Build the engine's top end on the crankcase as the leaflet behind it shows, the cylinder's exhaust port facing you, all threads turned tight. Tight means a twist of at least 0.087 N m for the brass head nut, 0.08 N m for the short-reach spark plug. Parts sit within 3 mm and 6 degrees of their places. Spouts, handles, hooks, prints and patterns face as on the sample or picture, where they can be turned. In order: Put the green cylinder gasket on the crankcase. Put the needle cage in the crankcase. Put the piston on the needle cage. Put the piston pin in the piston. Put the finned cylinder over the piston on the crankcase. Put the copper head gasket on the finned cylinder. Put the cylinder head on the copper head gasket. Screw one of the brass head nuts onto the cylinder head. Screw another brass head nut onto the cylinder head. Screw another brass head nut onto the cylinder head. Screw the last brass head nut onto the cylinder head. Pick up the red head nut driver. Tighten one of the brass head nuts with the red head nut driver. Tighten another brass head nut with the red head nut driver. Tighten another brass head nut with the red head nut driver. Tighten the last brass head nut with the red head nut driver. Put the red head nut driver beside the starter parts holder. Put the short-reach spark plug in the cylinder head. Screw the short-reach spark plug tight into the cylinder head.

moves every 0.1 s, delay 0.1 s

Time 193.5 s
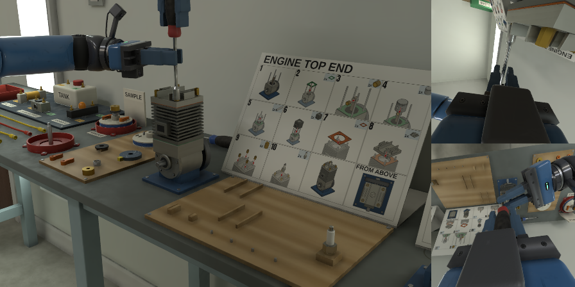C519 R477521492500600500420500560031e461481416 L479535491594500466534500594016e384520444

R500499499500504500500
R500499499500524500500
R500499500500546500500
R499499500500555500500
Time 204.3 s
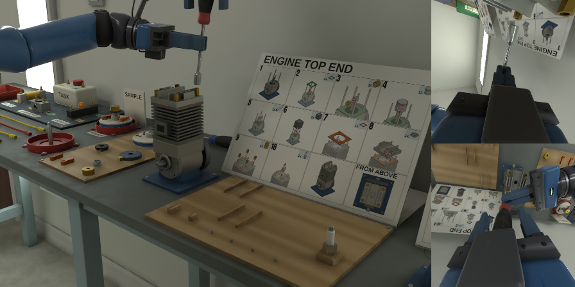C519 R493513503500600501408499540065e474476428 L492530503597512477523504597006e392523450

R501502500499501499500 L501499501502487500500
R500500499 L501499500502489500500
R500501499 L500502499
R501504500 L500504500
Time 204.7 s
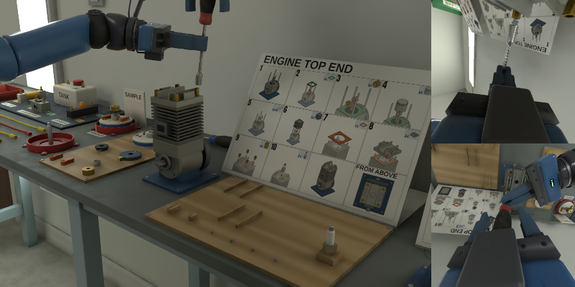C519 R493514503500600500409500541065e474476429 L493531503599513494506501600006e388527442

R501504501 L501504501
R500503501 L501503501
R499502500 L499501501
hold
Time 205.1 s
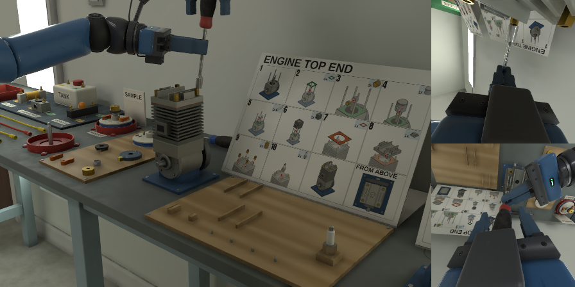C519 R493516504500600500409500541065e474476429 L493532503599512494506501600006e388527442

L498500498
R498499498 L498500497
R498500499 L499500499
L499500501
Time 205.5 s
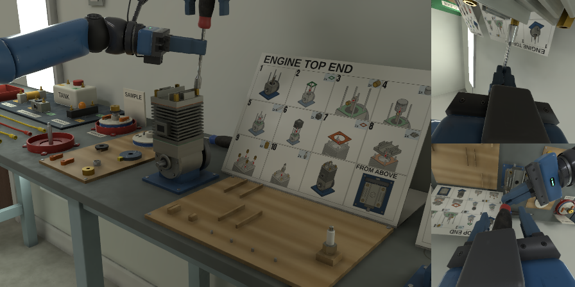C519 R493516503500600500409500541065e473477428 L492532503599512494506500600006e388527442

L499500500
R499500500 L499500499
L499499500
R498499499 L498499501
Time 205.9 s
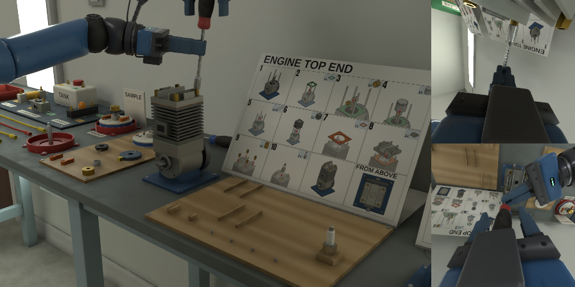C519 R493516503500600500409500541065e473477428 L492533503599512494506501600006e388527441

R498499499 L498499499
L498499498500499500500
R498499500501499500500 L498499500
R498499500 L498499501
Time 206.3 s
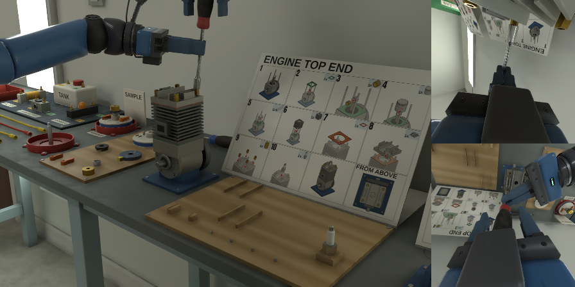C519 R492516503500600500409500541065e473477428 L492532503599512494506500600006e387527441

R497499500 L497499500
R496499499 L497499499500500500500
R494499499 L496499499500500497500
R492499499 L494499499500500495500
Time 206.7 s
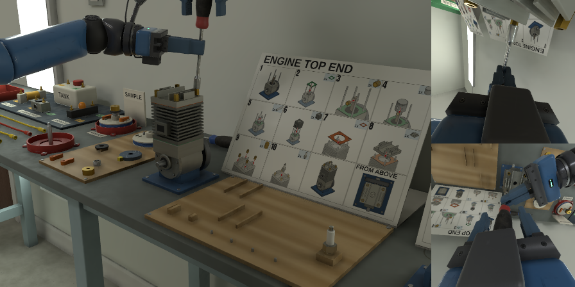C519 R491516503500600500409500541065e473478428 L491532503599511494506501600006e387527441

R492499500 L495500499500500495500
R493500499 L496500499500500496500
R494501499 L497501499500500496500
R495501499 L498501500500500497500
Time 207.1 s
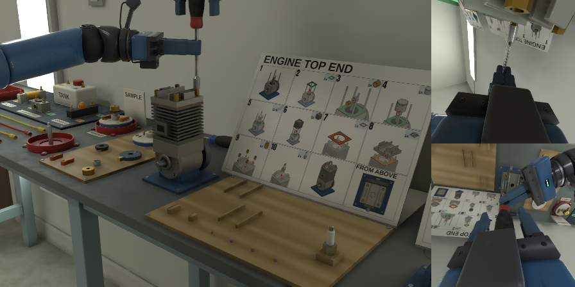C519 R488516503500600501409500540065e471479428 L489532503600502494506500600006e386528440

L499500500500500498500
hold
R500500500
hold
R500500500 L500500499
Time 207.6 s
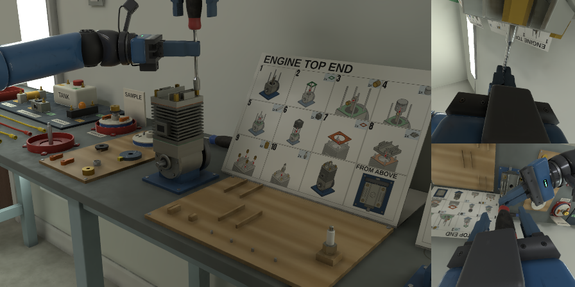C519 R487516503500600500409500540065e470480428 L489533503600500494506500600006e386528440

R500503500 L500502499
R500505499 L501504499
R500506499 L501504500
R500505500500500500460 L501503500500501500510
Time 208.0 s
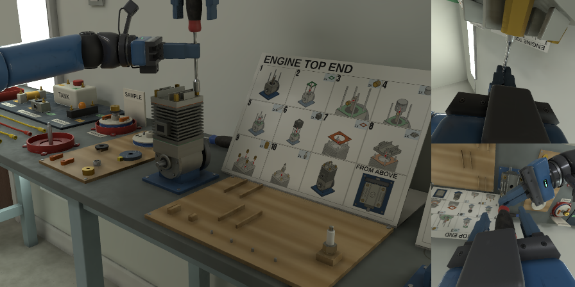C519 R487518503500600500409500540065e470480428 L489534503600500495505500600006e386528440

R500502500500500500460
R500500500500500500460
R500500499500500500460 L500499499
R500500499500500500460
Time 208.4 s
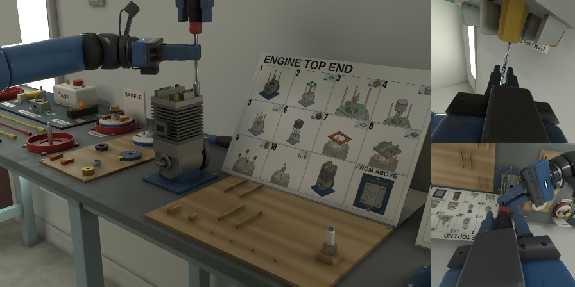C519 R487519503500600500409500540036e470481427 L489535503600500494506500600016e386527441

R500499500500500500490
R500499500500507500490
R500499500500528500490 L499502500
R500500499500547500500 L498503500
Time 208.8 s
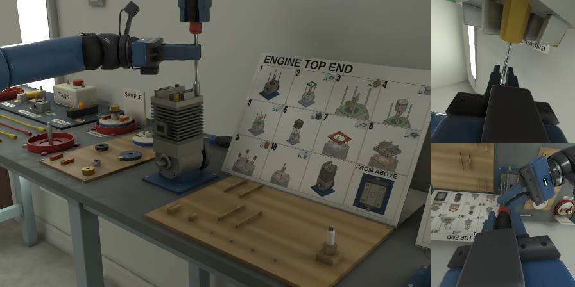C519 R487519503500600500413500550033e470481427 L489535503600500494506500600016e386527441

R500500499500554500500
R500500499500555500500
R500500499499555500500
R500500499499555500500
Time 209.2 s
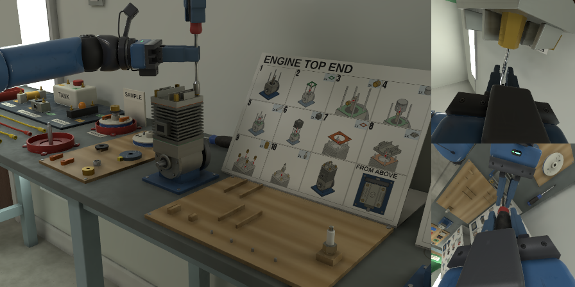C519 R487519503500600501477499597033e470481427 L489535503600500494506500600016e386527441

R500500499499555500500
R500500499499555501500
R500500499499556501500
R500500498499555500500
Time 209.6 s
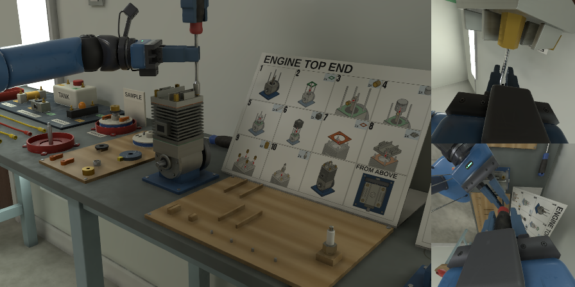C519 R487519504500600501557499582033e470481427 L489535503600500494506500600016e386527441

R499500498499555500500
R499500498499555501500
R499500498499555501500
R499500498499555501500
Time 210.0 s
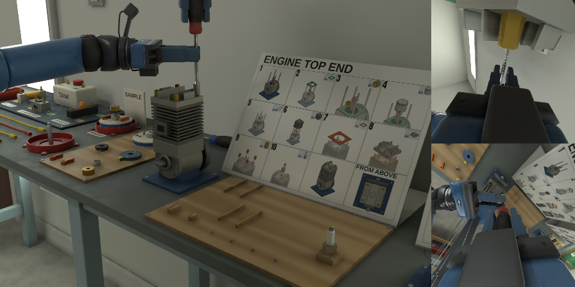C519 R487519504501600501599499512033e470481427 L489535503600500494506500600016e386527441

R499500498499555501500
R499500499499555501500
R499500499499555501500
R499500499500556501500
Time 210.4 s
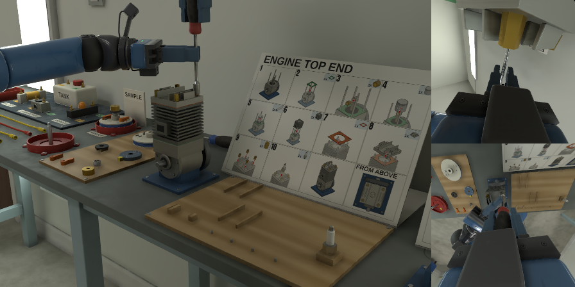C519 R487519503501600500575500434033e470481427 L489535503600500494506500600016e386527441

R499500499500556501500
R499500499500555501500
R499500499500555501500
R499500499500555501500
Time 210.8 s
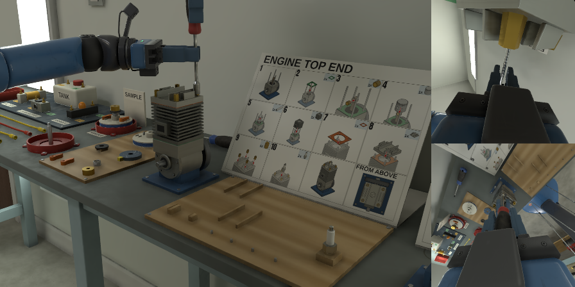C519 R487519503501600500511500401033e470481427 L489535503600500494506500600016e386527441

R499500500500555501500
R499500500500555501500
R499500500500555501500
R499500500500555501500
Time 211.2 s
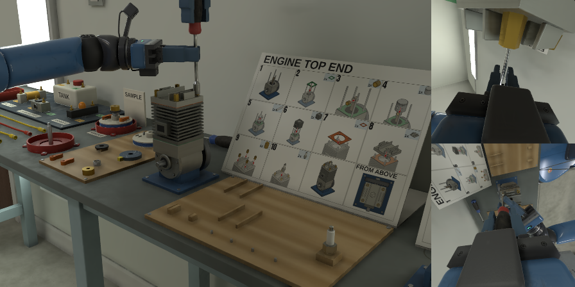C519 R487519503501600500426500433033e470480427 L489535503600500494506500600016e386527441

R499500500500555501500
R500500499500549500515
R500500499500528500500
hold
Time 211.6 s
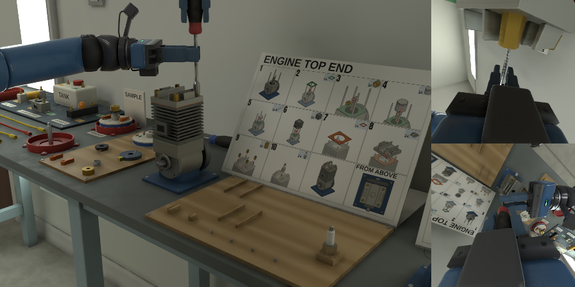C519 R487519503500600500400500502033e470480427 L489535503600500494506500600016e386527441

hold
hold
hold
R500499500500493500500
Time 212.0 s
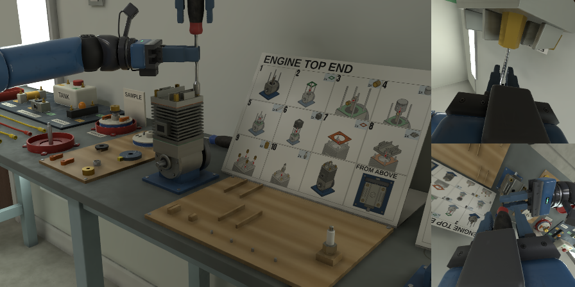C519 R487520503500600500400500504048e470481427 L489535503600500494506500600016e386527441

R499499500500472500500
R499499500500454500500
R500500500500447500500
R500500500500445500500
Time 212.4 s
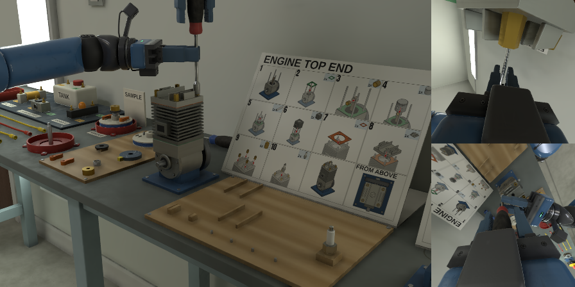C519 R487519503500600500410500457048e470481427 L489535503600500494506500600016e386527441

R500499500500445500500
R500499500500445500500
R500500500500445500500
R500500499500445500500
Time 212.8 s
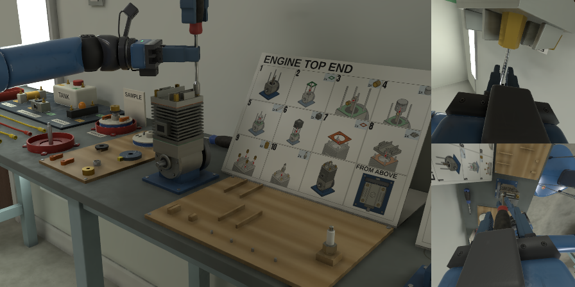C519 R487519503500600500472500404048e470480427 L489535503600500494506500600016e386527441

R500500499500446500500
R500499500500446500500
R500500500499445500500
R500500500499445500500
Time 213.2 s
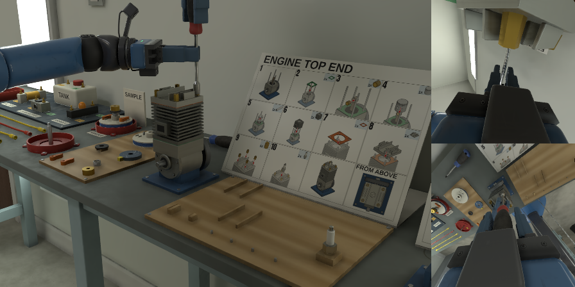C519 R487519503500600500553500415048e470481427 L489535503600500494506500600016e386527441

R499499500500445500500
R499499499500452500460
R500500499500473500460
R500500500500492500460
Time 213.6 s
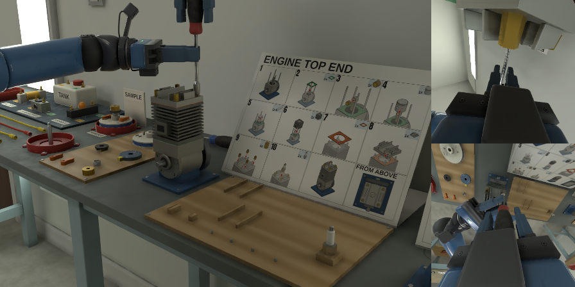C519 R487519503500600500596500473047e470480428 L489535503600500494506500600016e386527441

R500500500500500500460
hold
R500500500500500500500
hold
hold
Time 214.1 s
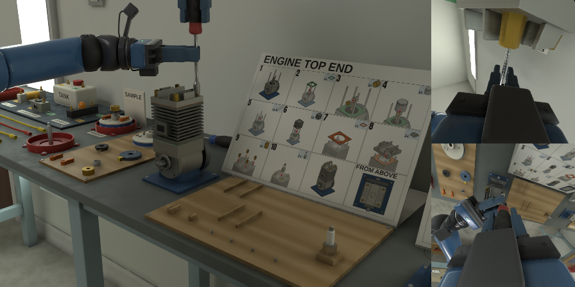C519 R487519503500600500597500475034e470480428 L489535503600500494506500600016e386527441

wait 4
R500500500500523500500
R500500500500547500500 L500500499
R500500500500554500500
R501500500500554500500
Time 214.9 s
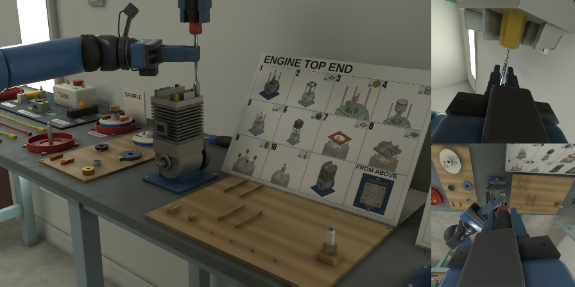C519 R487520503500600500582500443034e470480428 L489535503600500494506500600016e386527440

R501500499500555500500
R500500499500555500500
R500500499500555500500
R500500499499555500500
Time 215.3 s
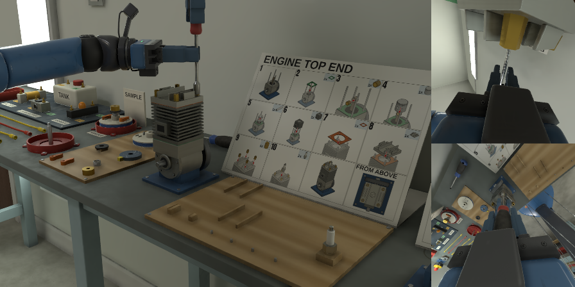C519 R487520503499600501514501401034e470481427 L489535503600500494506500600016e386528440

R500500499499555500500
R500500499499555500500
R500500499499555500500
R500500499499554500500
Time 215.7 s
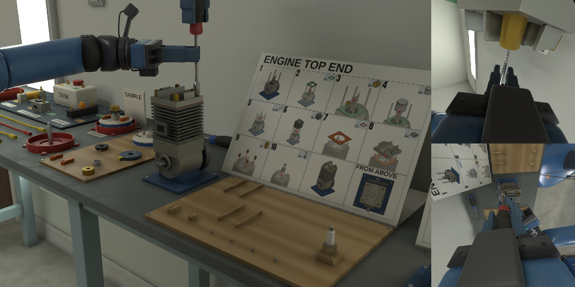C519 R487520504500600501435501424034e470481427 L489535503600500494506500600016e386528440

R499501498499554500500
R499501498499551500514
R499501498499532501500
R499500499499511501500
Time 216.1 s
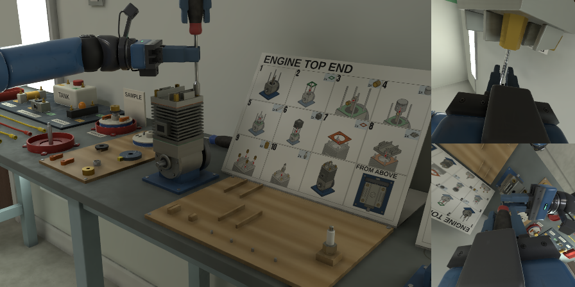C519 R487520504501600501400501495034e470481427 L489535503600500494506500600016e386528440

R500500499
R500499500500496500500
R500499500500476500500
R500499500500454500500
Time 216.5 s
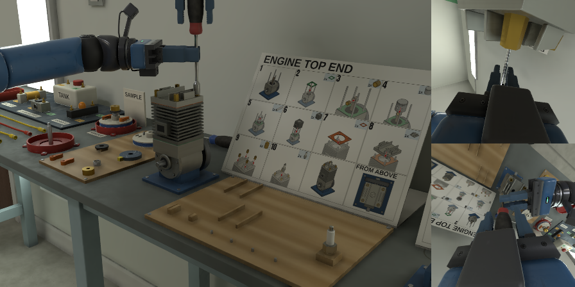C519 R487520503500600500400500502048e470481427 L489535503600500494506500600016e386528440

R500500500500445500500
R500500500500444500500
R500499500500444500500
R500499499500443500500
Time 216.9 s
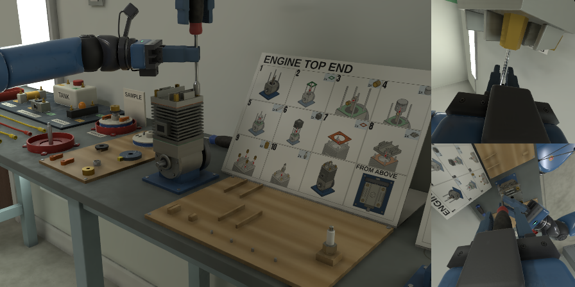C519 R487520503500600500426500432048e470480427 L489535503600500494506500600016e386528440

R500500499500443500500
R500500500500443500500
R500499500500444500500
R500499500500444500500
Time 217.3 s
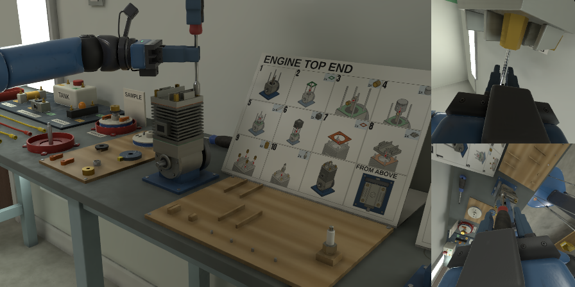C519 R487520503500600500504500400048e470480427 L489535503600500494506500600016e386528440

R500500499500443500500
R499500499500443500500
R499500500500444500500
R500499500500444500500
